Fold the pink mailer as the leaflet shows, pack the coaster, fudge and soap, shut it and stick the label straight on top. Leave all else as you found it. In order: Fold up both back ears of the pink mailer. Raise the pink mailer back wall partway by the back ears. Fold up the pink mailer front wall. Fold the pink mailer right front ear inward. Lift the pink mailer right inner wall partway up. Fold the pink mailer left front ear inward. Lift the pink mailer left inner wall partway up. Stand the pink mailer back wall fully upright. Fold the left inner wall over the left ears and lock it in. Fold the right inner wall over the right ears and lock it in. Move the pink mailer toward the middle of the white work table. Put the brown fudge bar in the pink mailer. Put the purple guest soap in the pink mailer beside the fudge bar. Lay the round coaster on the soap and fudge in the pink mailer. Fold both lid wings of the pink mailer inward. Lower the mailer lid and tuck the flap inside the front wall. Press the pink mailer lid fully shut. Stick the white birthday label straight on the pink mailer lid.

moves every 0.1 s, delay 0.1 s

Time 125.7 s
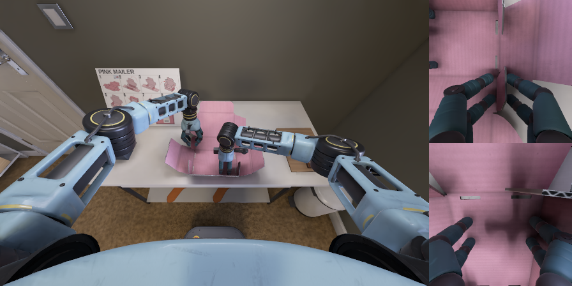C555 R513658332500600500496500400084t519451631i519551631m481549630r481450631e579583299 L474646356499597474400500502015t519514631i519483631m481485631r481515631e441568306 E500555

L503500499t500495500i500505500m500505500r500494500
Lt500495500i500505500m500505500r500494500
Lt500495500i500505500m500505500r500494500
Lt500495500i500505500m500505500
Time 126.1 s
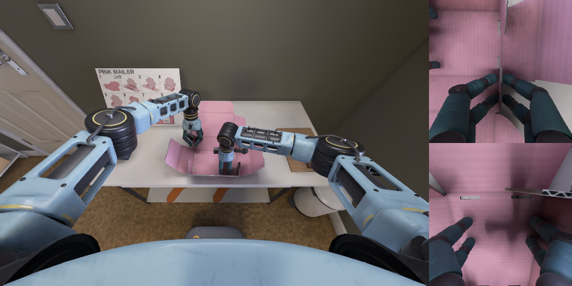C555 R513658332500600500496500400084t519451631i519551631m481549630r481450631e579583298 L475646356499597474400500502005t519509631i519488631m481490631r481509632e442568306 E500555

Lt500500499i500505500m500500499r500499500
Lt500497499i500503499m500504498r500495498
Lt500494497i500508496m500510495r500489495
Lt500489495i500513493m500515493r500484492
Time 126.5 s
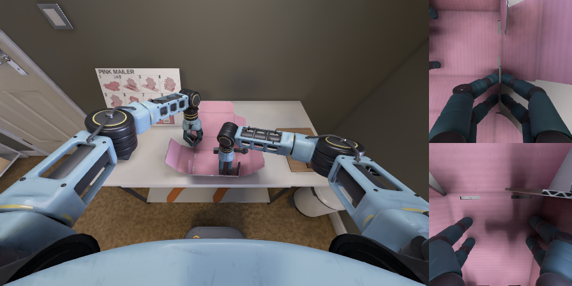C555 R513658332500600500496500400084t519451631i519551631m481549630r481450631e579583299 L475646356499597474400500503000t519508631i519491632m481491631r481507632e442568306 E500555

Li500514493m500516493r500484492
Li500514493
L500500499501500500500m500516493
L500501493507500500500e474489501
L499502486514500500500e455482500
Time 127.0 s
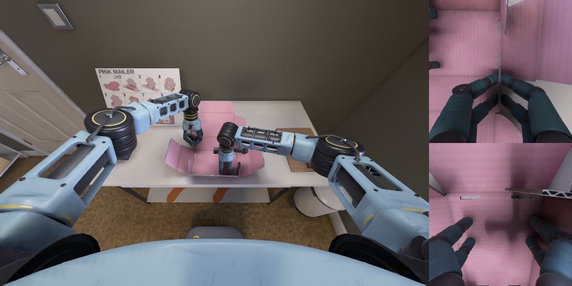C555 R513658332500600500496500400084t519451631i519551631m481549630r481450631e579583298 L475646356499597475400500503000t519506631i519492631m481492631r481506631e441568306 E500555

L499505479519500499500e446480496
L499509476520500499500e454483493
L499513476520500498500
L499516478520500499500
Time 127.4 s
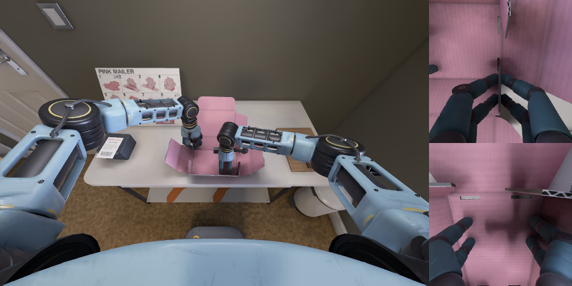C555 R513657333500600500496500400084t519451631i519551631m481549630r481450631e579583299 L475646351499600499400499502000t518506631i519492631m481492631r481505631e425561305 E500555

L499519481519500499500
R503506499t500505501i500497501m500494501r500507501 L500520483517500499500
R507499500t500509501i500491502m500489501r500513501 L500517489511501499500
R512489501500499500500t500515500i500485501m500481500r500519500
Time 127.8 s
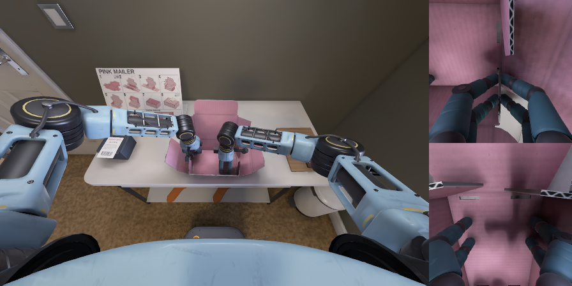C555 R513657333500600500496500400084t519450631i519551631m481548631r481450631e579583299 L475650345500597523400500502000t518506631i519492631m481492631r481505631e417558303 E500555

R514477501t500515499i500484500m500480499r500520499
R512466500t500511499i500486500m500483499r500515499
R510461498t500495500i500502499m500508500r500493500
R508459498t500494501i500504500m500510501r500491501
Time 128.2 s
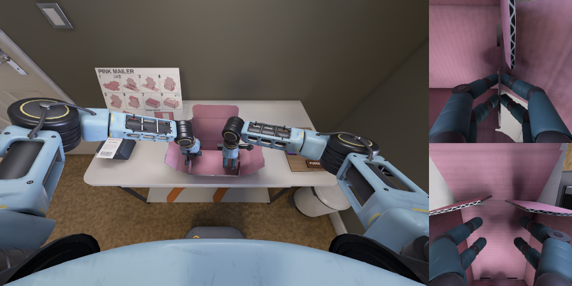C555 R517649333500600501497501400052t519467630i519534632m481528630r481470631e584580298 L475651344501597525400500503000t518506630i519492631m481492631r481506631e415558302 E500555

R509463498499502500500r500491500
R509470498499506500500t500501500i500501500m500503500r500498500
R509481498500518500500t500502500
R507489499500529500500t500503500i500497500m500498500r500502500
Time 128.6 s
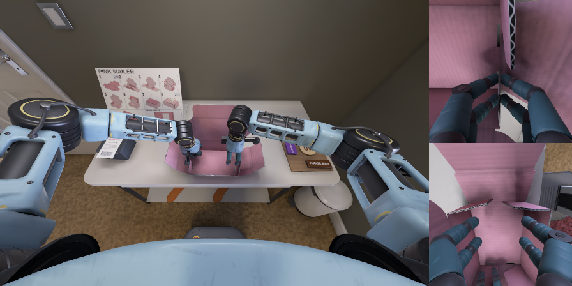C555 R521637332499600500493500400062t519461631i519539632m481539631r481461631e589575298 L475651344501597525400500503000t518506631i519492631m481492631r481506631e415558302 E500555

R507495500501539501500t500503499i500494499m500494499r500506499
R507497500501544501500t500503500i500496500m500496500r500504500
R508498500501547501500t500504500i500496500m500495500r500505500
R509500500501547501500m500498500r500502500e507503495
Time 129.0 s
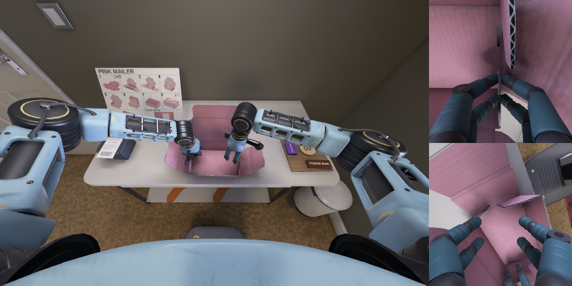C555 R523635332499600502449501414054t519464631i519535631m481535631r481465631e592575297 L475651344501597525400500503000t518506631i519492631m481492631r481506631e415558302 E500555

R508500500501547501500t500504499i500494499m500494499r500506499
R508500500501547501500t500503500i500497500m500498500r500502500
R509500501501547501500t500503499i500495499m500495499r500505499
R509501501501544501500t500500501i500499500m500500501r500500501
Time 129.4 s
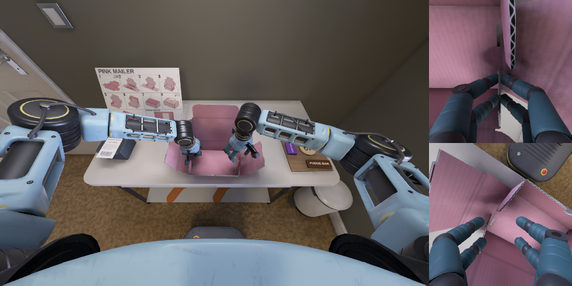C555 R526634332499600504411501455046t519469631i519531631m481531631r481469631e594577295 L475651344501597525400500503000t518506631i519492631m481492631r481506631e415558302 E500555

R506501500501530501500t500500501i500501500
Rt500500501
R500500500500505500500m500501500r500499500
R500500500500501500500
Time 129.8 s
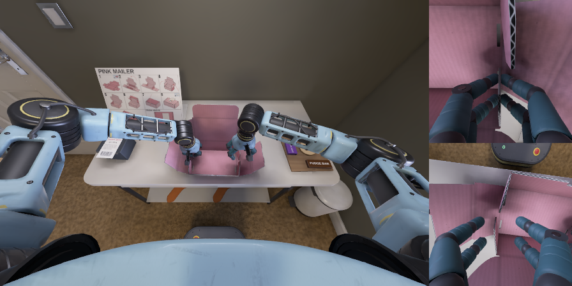C555 R528634332500600505401500487046t519469631i519531631m481531631r481469631e595578293 L475651344501597525400500503000t518506631i519492631m481492631r481506631e415558302 E500555

hold
R500500500500501500500t500502499i500499500m500498499r500502499
R501500500500508500500t500501500m500499500r500501500
R503500500500515500500
R503500500500514501500
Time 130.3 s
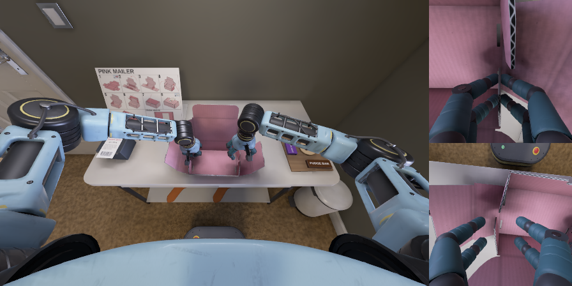C555 R528634332500600505400500491044t519470631i519531631m481530631r481470631e595578293 L475651344501597525400500503000t518506631i519492631m481492631r481506631e415558302 E500555

hold
hold
hold
R500512500t500501500
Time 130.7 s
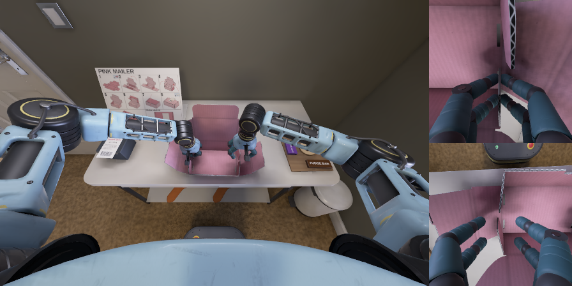C555 R529634332500600505400500503044t519470631i519530631m481530631r481470631e596579292 L475651344501597525400500503000t518506631i519492631m481492631r481506631e415558302 E500555

R500523501t500505499i500494499m500494499r500506499
R500531501t500505500i500496500m500495500r500505500
R500530501t500505500i500495500m500495500r500505500
R500527500t500504500i500496500m500496500r500504500
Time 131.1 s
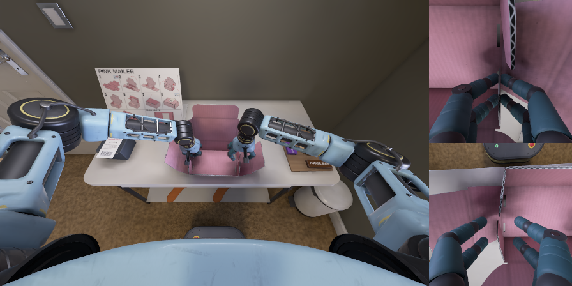C555 R529640332500600505400500503038t519474631i519527630m481527631r481473631e595581292 L475651344501597525400500503000t518506631i519492631m481492631r481506631e415558302 E500555

R499522500501500500500t500505500i500496500m500495500r500505500
R499516500i500496500m500495500
R499511500t500505500i500496500m500495500r500505500
R499506500i500496500m500496500r500504500
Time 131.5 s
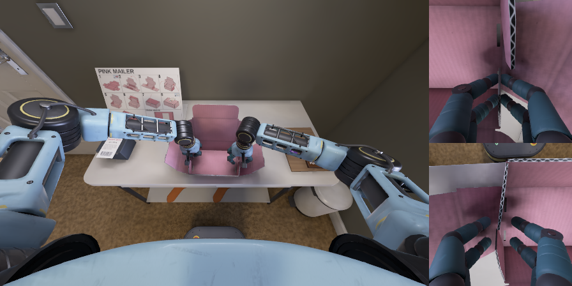C555 R529649332500600505400500503028t519479631i519523631m481522631r481478631e594584291 L475651344501597525400500503000t518506631i519492631m481492631r481506631e415558302 E500555

R498503500t500505500i500496500m500495500r500504500
Ri500496500m500496500r500504500
R497500500t500505500i500496500m500496500r500504500
Ri500502500m500496500r500504500
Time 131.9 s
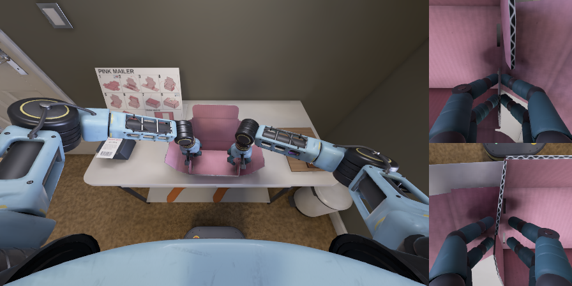C555 R528650332500600506400500503019t519484631i519519631m481517631r481482631e593585291 L475651344501597525400500503000t518506631i519492631m481492631r481506631e415558302 E500555

R497500500t500505500m500496500r500504500
Rm500496500r500504500
R497500500m500496500r500505500
Rt500503499i500495499m500496499r500504499
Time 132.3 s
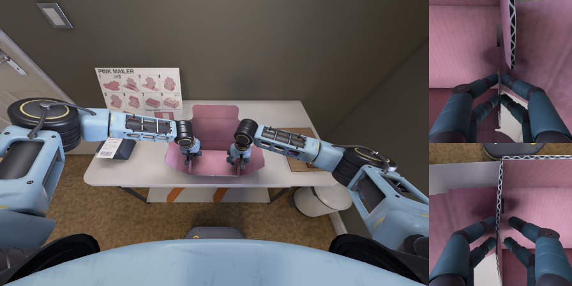C555 R527650332500600506400500503015t519489631i519520631m481513631r481486631e593585291 L475651344501597525400500503000t518506631i519492631m481492631r481506631e415558302 E500555

Rt500507497i500488497m500491496r500509496
Rt500511495i500482494m500486493r500514493
Ri500485495m500487494r500514494
Rm500488495
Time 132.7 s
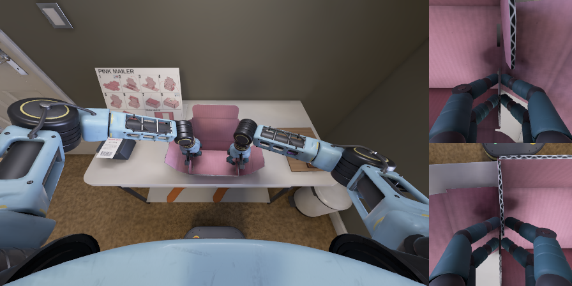C555 R527650332500600506400500503001t519495629i519512629m481507629r481492629e592585291 L475651344501597525400500503000t518506631i519492631m481492631r481506631e415558302 E500555

R500501500503500499500i500492497
R500504500509500499500e505499497
R500506500515500499500r500512494e508500494
R500508500518500500500
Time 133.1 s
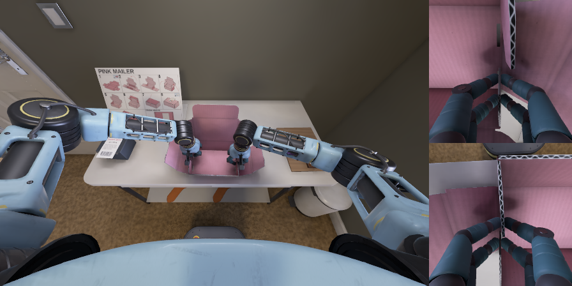C555 R527651333501600509400500503000t519495629i519510628m481506629r481492629e593585291 L475651344501597525400500503000t518506631i519492631m481492631r481506631e415558302 E500555

R501508500515500500500
R501507500509500500500
hold
hold
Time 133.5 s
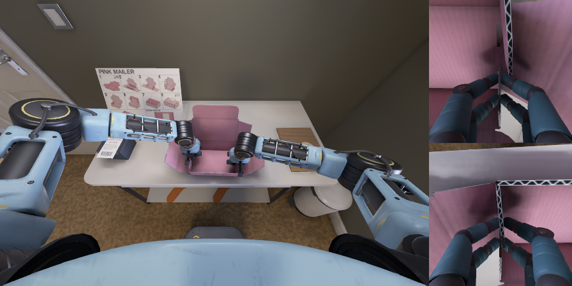C555 R527652333500596527400500503000t518496628i519510628m481506629r481493629e596586289 L475651344501597525400500503000t518506631i519492631m481492631r481506631e415559302 E500555

hold
L499504501t500493497i500511495m500511495r500488494
L499503501t500498499i500504498m500504498r500496498
L499502501t500501500i500499500m500499500r500501500
L499500501
